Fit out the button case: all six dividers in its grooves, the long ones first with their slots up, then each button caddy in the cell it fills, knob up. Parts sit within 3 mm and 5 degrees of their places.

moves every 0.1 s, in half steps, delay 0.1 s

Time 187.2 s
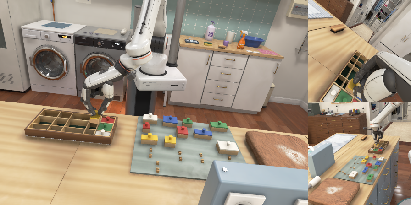C528 R454617434494600498400494497004t521553676i533578677m509580677r486560580l469560572e505491521

R492524499t500514495i499493498r499501499
hold
hold
hold
hold
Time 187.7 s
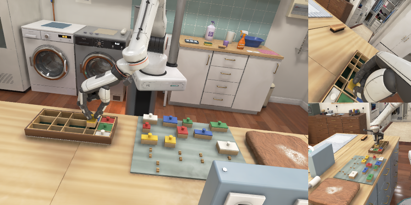C528 R453620433493600498400493497004t521554675i534578678m509580677r485561579l469560572e505492519

hold
R501500503
hold
hold
R502498501
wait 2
R499502502499502496500
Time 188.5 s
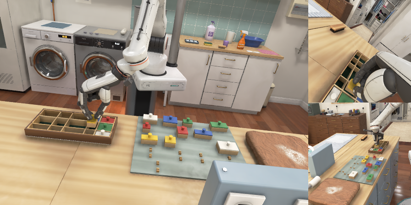C528 R453620433493600498400493497004t521554675i534578678m509580677r485561579l469560572e505492519

R497504501498502493500
R497506501
R499506502
R501508503500502500500
R501508503
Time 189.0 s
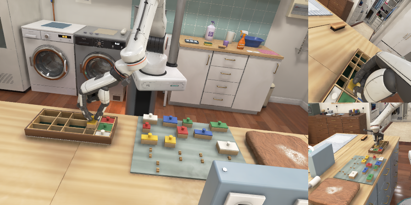C528 R453622433496600497400496498004t521554675i534578678m509580677r485561579l469560572e504493518

R500508500
R499508502
R499508502
R501510503
R501510503
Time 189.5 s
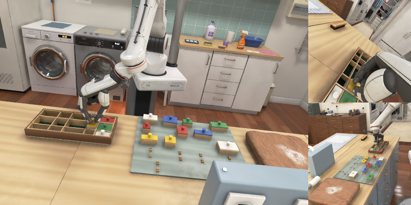C528 R453625433496600497400496499004t521554675i534578678m509580677r485561579l469560572e504494516

R501508503
R499506502
R499508502
R499508502
R501508503
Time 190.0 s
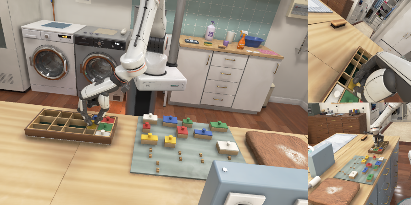C528 R453628433496600497400496499004t521554675i534578678m509580677r485561579l469560572e503495514

R501508503
R499498502
R499498502t501512496
hold
hold
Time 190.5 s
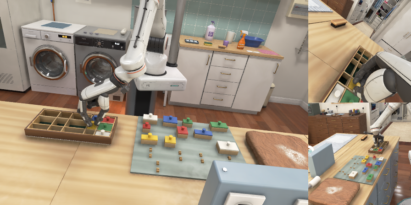C528 R453628433496600497400496499004t521554675i534578678m509581677r485561579l469560572e503495514

hold
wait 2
Rt500506499i499497499m500496499
Rt500499500i500501500m500501500
hold
Rt500499500i500502500m500502500
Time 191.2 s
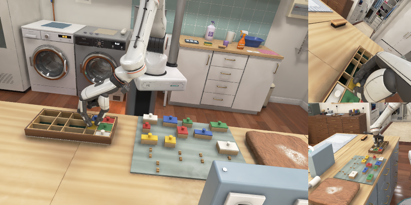C528 R453628433496600497400496499007t521552676i534579678m509582678r485561579l469560572e503495514

Rt500498500i500502500m500502500
Rt500497500i500503500m500502500
Rm500502500
Rt500499500r500500501l500500501
R503484503i500503500r501499502l499500504
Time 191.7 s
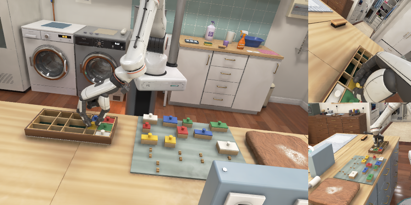C528 R453628433496600497400496499013t521549676i534582678m509585678r485561579l469560572e503495514

R506462502t501499501r501497509l500497507
R528454506r501498506l501496508
R560462511501500498500r500496506l502498506
R589478517t500499500r500498505l501500502
R601490519501502498500l501500502
